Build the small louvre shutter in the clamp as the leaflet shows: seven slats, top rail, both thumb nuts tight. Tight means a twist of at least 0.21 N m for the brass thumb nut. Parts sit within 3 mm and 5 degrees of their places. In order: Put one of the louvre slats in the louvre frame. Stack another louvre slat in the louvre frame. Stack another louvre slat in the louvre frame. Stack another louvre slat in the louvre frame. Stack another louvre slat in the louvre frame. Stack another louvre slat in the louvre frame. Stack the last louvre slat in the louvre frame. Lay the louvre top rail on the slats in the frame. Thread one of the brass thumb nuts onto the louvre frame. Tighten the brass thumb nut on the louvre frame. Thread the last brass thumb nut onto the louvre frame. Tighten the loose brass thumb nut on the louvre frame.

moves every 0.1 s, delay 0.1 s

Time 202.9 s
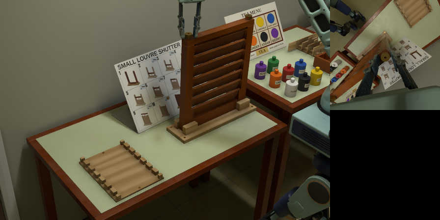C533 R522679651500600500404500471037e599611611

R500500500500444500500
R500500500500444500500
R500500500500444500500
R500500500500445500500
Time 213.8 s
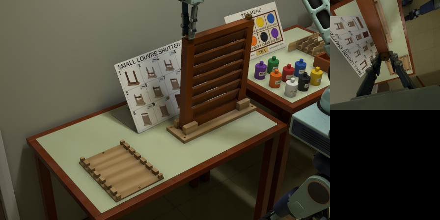C533 R521679651499600500544500410027e603612619

R501500500500555499500
R501500500500556499500
R501500500500555500500
R501500500500556500500
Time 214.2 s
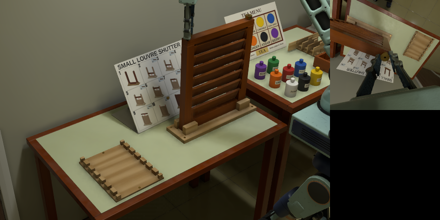C533 R521679652500600500463500407027e601611615

R501500499500556500500
R501500499500557499500
R501500499500556500500
R501500499500556500500
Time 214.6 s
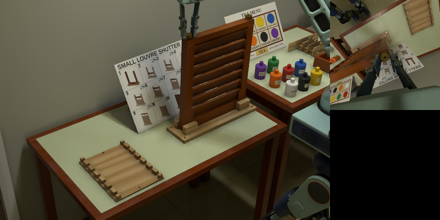C533 R521679652500600501406500466027e600611612

R501500499500555500500
R501500499499555500500
R501500499499555500500
R500500499500557500500
